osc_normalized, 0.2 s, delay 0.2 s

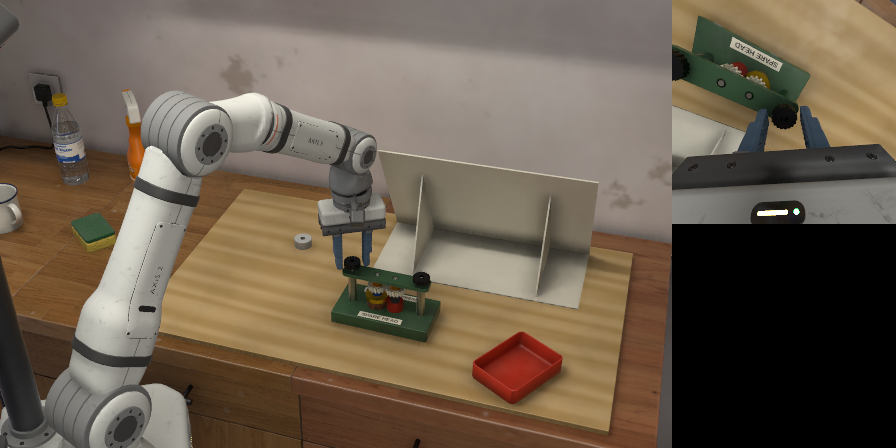R 489 338 127, 0 0 -100, -100 0 0, 38. Base. Camera 230 -961 1077, 15 82 -55, 98 -19 -2

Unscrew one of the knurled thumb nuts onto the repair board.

[-0.002, 0.001, -0.005, -0.002, 0.000, -0.664, 0.32, 0.000, 0.000, 0.000]
